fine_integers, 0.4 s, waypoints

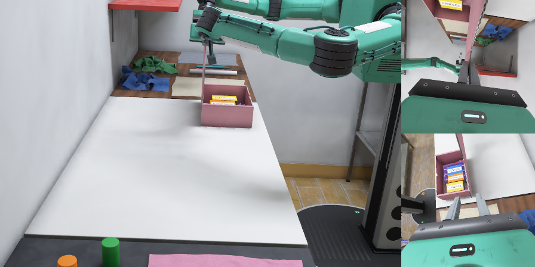R 651 -212 241, 1 70 -71, 100 -1 0, 36. L 655 105 287, 3 -90 -43, 100 0 6, 4. Base. Camera 688 1598 570, -2 -93 -38, -100 0 4
65146,-21169,24093,-17758,-17526,-7319,3639,65508,10488,28668,15403,14843,-9084,350,0,0,0

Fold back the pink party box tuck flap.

65132,-21162,24105,-17759,-17526,-7321,3639,64555,10442,28424,15879,13163,-7047,628,9,12,3
